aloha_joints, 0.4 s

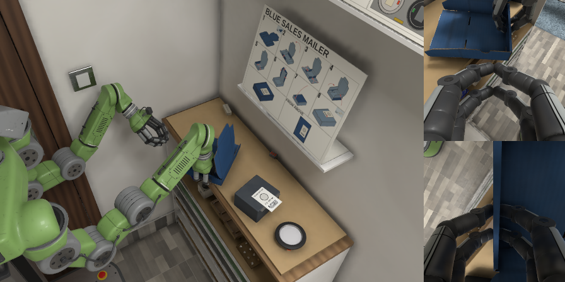R joints -14 33 64 20 59 -145 35, 629 -54 898, 8 5 -100, 79 60 10, 0, tips 18 -6 145, 18 10 144, -18 9 143, -18 -7 144. L joints 14 -16 90 62 96 -135 98, 543 132 980, 44 -60 -67, -81 -58 -1, 0, tips 19 5 146, 18 -8 146, -18 -8 146, -18 5 147. Torso joints 545. Base. Camera 189 -841 2050, 35 59 -73, 86 -51 0
[0.236, -0.285, 1.565, 1.088, 1.676, -2.355, 1.703, 0.00, 0.019, 0.005, 0.146, 0.018, -0.008, 0.146, -0.018, -0.008, 0.146, -0.018, 0.005, 0.147, -0.243, 0.576, 1.109, 0.348, 1.037, -2.527, 0.614, 0.00, 0.018, -0.006, 0.145, 0.018, 0.010, 0.144, -0.018, 0.009, 0.143, -0.018, -0.007, 0.144, 0.545, 0.000, 0.000, 0.000]

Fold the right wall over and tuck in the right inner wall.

[0.237, -0.291, 1.572, 1.086, 1.684, -2.360, 1.709, 0.00, 0.019, 0.002, 0.144, 0.018, -0.003, 0.145, -0.018, -0.003, 0.144, -0.018, 0.001, 0.145, -0.236, 0.823, 0.828, 0.323, 1.037, -2.575, 0.255, 0.00, 0.018, 0.021, 0.127, 0.018, -0.029, 0.116, -0.018, -0.028, 0.117, -0.018, 0.030, 0.116, 0.544, 0.000, 0.000, 0.001]
